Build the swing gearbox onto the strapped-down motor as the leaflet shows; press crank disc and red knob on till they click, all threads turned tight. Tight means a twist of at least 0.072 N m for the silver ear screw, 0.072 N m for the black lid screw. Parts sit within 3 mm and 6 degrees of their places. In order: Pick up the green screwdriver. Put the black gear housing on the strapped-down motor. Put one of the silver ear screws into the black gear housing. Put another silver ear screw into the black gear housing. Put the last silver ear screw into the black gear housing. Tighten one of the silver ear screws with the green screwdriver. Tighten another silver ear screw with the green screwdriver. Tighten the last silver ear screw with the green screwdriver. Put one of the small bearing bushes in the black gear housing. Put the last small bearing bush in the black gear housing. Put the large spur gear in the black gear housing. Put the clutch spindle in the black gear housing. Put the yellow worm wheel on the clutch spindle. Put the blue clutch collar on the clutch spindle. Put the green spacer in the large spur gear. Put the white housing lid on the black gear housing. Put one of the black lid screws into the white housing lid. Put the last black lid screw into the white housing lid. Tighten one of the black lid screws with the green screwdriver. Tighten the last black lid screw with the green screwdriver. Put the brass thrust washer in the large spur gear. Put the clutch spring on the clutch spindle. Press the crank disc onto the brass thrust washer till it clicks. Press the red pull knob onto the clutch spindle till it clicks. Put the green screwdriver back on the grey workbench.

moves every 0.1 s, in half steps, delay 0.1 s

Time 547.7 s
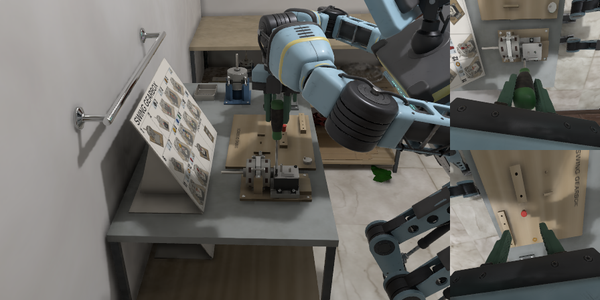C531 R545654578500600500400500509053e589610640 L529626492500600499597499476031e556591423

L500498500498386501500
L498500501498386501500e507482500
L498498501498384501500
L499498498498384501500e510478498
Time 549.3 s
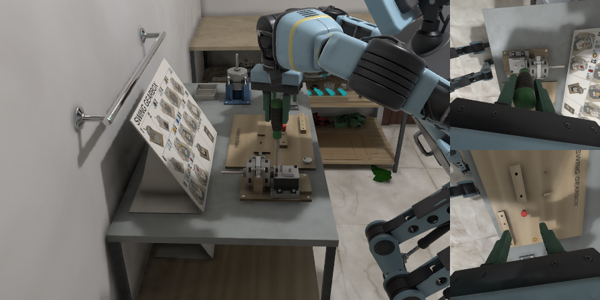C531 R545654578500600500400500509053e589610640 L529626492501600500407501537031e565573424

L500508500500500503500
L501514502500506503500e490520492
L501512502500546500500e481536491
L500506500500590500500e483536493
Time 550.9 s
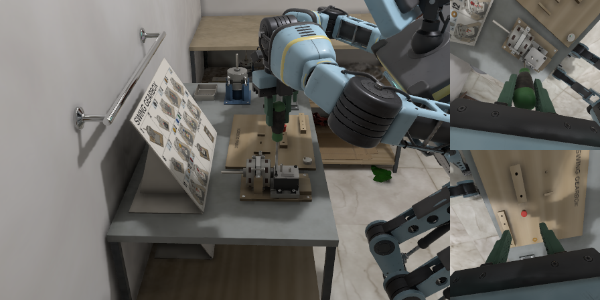C531 R545654578500600500400500509053e589610640 L529628493499600500598501520031e557588422

L500506500500618497500
L500506500499618498500
L499506498499618498500e494520499
L499506498502618499500
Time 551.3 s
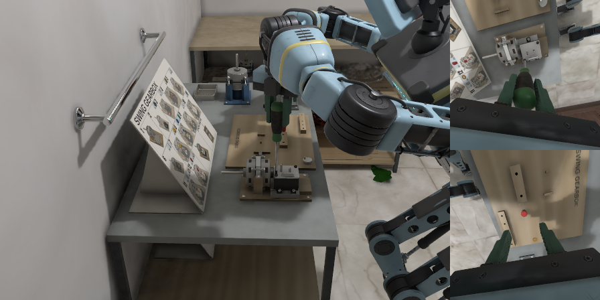C531 R545654578500600500400500509053e589610640 L530628493499600499578500438031e556592422

L499506498502616499500
L499506498500618500500e496516501
L499506498499618498500
L499506498499614498500
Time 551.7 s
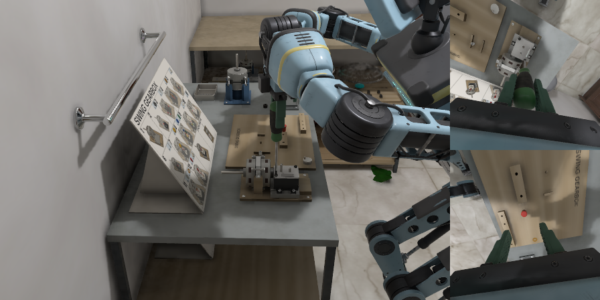C531 R545654578500600500400500509053e589610640 L530628492499600500504500400031e555596422

L499500498500578500500
L499492498
L500490500500468500500
L501494502498416501500
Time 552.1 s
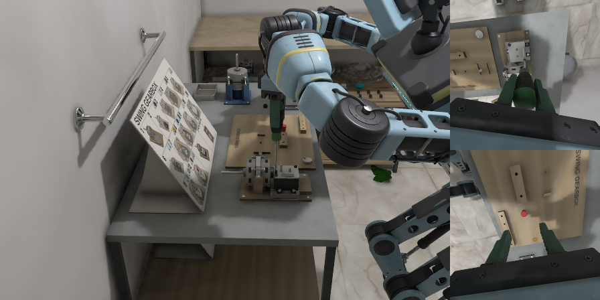C531 R545654578500600500400500509053e589610640 L529627492500600500463500407031e554598423

L501498502498392501500
L501500502498386501500e505486497
L500500500501384502500
L500498500501384502500
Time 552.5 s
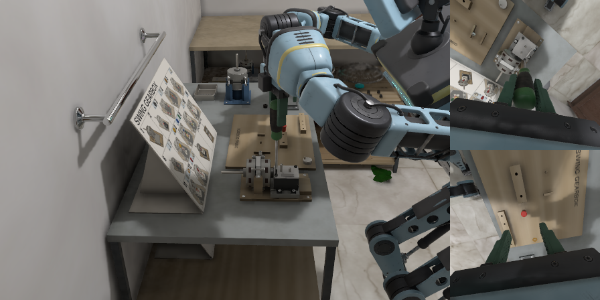C531 R545654578500600500400500509053e589610640 L530626492500600499531499405031e555596423

L500498500500384500500e507482495
L500500503500384500500
L498500501498384501500
L498500501498384501500e507478500
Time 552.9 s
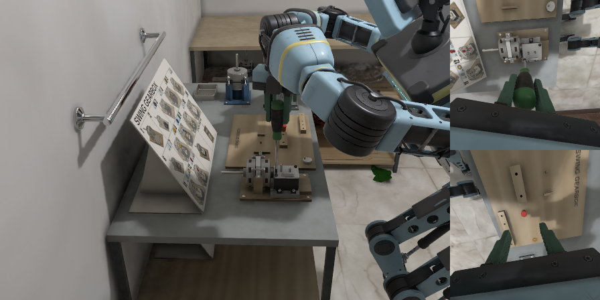C531 R545654578500600500400500509053e589610640 L529626492500600500596500472031e556593422

L500500500500384500500
L500498500501384502500
L500500500501384502500e508482497
L500498500498386501500
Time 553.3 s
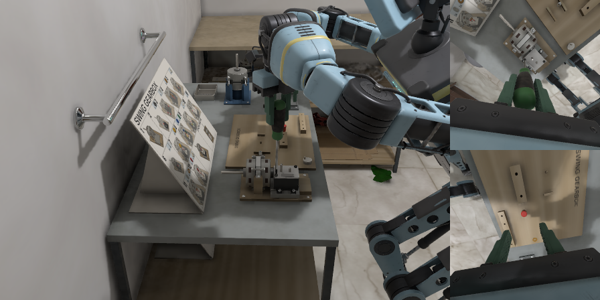C531 R545654578500600500400500509053e589610640 L529626493500600500583500555031e557589422

L499498498498384501500e508478501
L497500500500384500500
L499500498501384502500e509478499
L500500500501384502500
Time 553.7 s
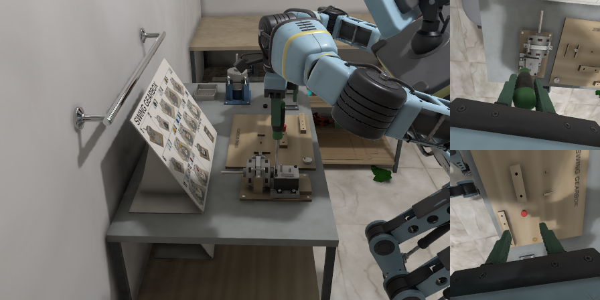C531 R545654578500600500400500509053e589610640 L529627492500600500513500599031e559585422

L500498500501384502500e511474502
L499500498500386500500
L499498498498384501500
L502500499500386500500e512474504
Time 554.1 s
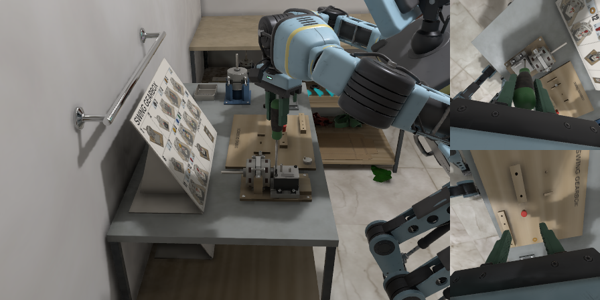C531 R545654578500600500400500509053e589610640 L529626492500600500433500574031e561580422

L502498499500422500500
L500498500500470500500
L500500500
hold
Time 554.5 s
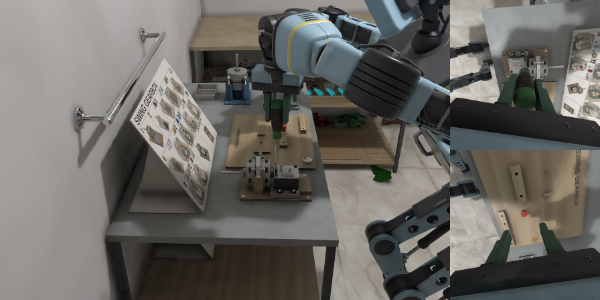C531 R545654578500600500400500509053e589610640 L529626492500600500407500536031e563576423

L500500500500500500500
L500506500
L500512500500502500500
L500512500500538500500
L500506500500584500500
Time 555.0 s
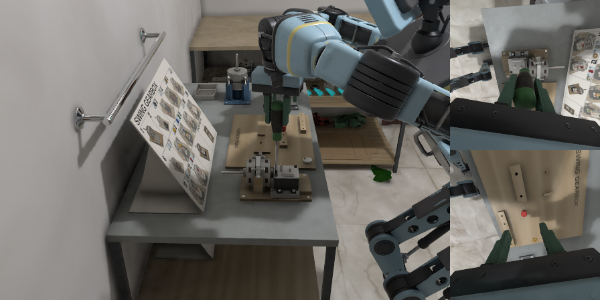C531 R545654578500600500400500509053e589610640 L529628492500600500407500537031e563577422

L498506501500610500500e489524495
L498506501502618499500
L498506501502618499500e489524498
L500506500502618499500
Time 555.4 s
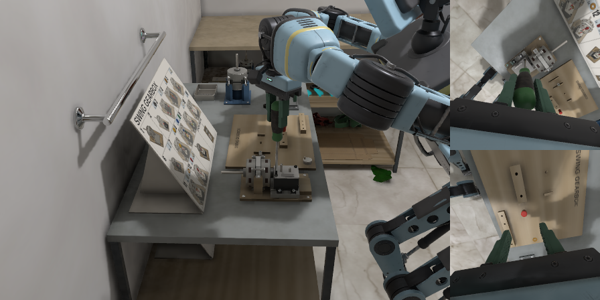C531 R545654578500600500400500509053e589610640 L529628492500600500454500589031e560581422

L501506502502618499500
L501506502502618499500e490524500
L501506502502616499500
L500506500502616499500e493518500
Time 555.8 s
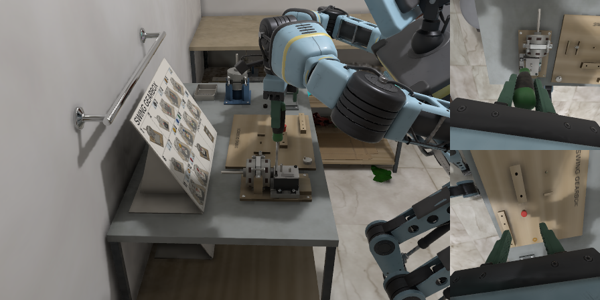C531 R545654578500600500400500509053e589610640 L529628492499600500539501592031e558586422

L500506500500618497500
L500506500500616497500
L500506500502616499500e491524501
L502506499502618499500
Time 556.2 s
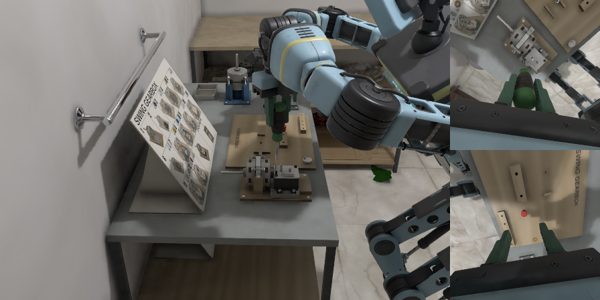C531 R545654578500600500400500509053e589610640 L529628493500600500595500531031e557590422

L502506499502618499500e494516502
L500506500500618497500
L500506500500618497500
L500506500502618499500e496518498
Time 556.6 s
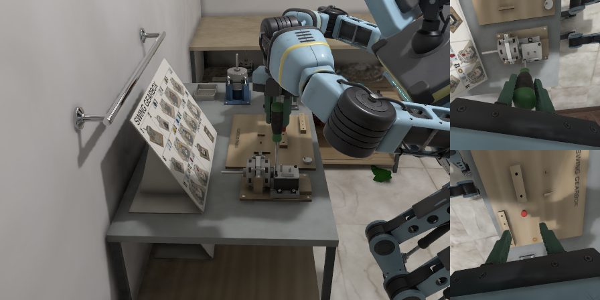C531 R545654578500600500400500509053e589610640 L530628492499600500590501457031e555594422

L500506497502618499500
L499506498502616499500
L499506498499616498500e495516503
L500506500499614498500
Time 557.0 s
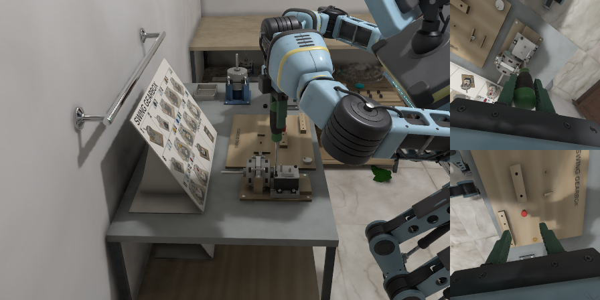C531 R545654578500600500400500509053e589610640 L530628492499600500525500403031e554598423

L499500498500580500500e500500500
L499494498500530500500
L500490500500468500500e504482499
L500492500498416501500e506478498
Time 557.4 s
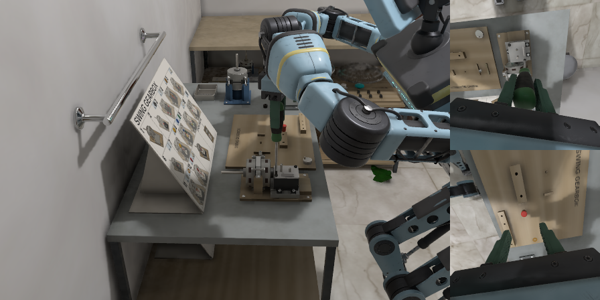C531 R545654578500600500400500509053e589610640 L529628492500600500460500408031e554598423

L501498502498392501500e506480498
L500500500500386500500
L501498502501386502500e505486497
L500500500498384501500
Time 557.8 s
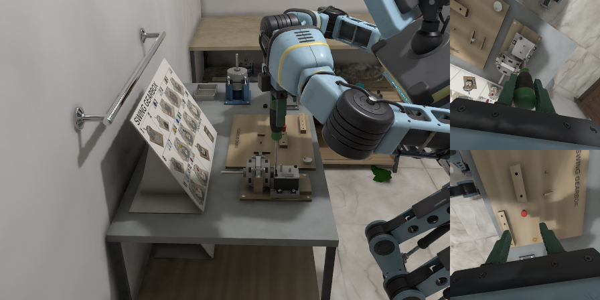C531 R545654578500600500400500509053e589610640 L529627492500600500531500405031e555594422

L500498500498384501500e507476500
L500500503500386500500
L500498500501384502500
L500500500501382502500e506484498
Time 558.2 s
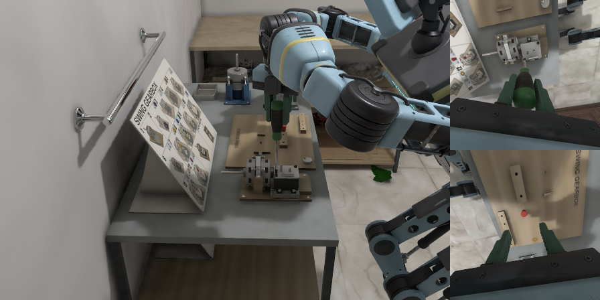C531 R545654578500600500400500509053e589610640 L529627492500600499587500451031e557590422

L500500500500384500500
L498498501500384500500e508476501
L498500501498386501500
L500498500498384501500e510476500
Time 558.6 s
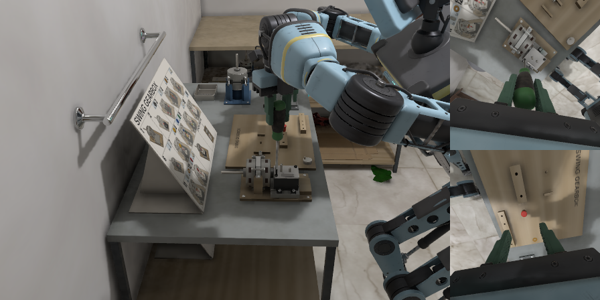C531 R545654578500600500400500509053e589610640 L529627493500600500589500546031e558586422

L499500498500384500500
L499498498501386502500e512476499
L499500498500384500500
L500500500500382500500e512474504
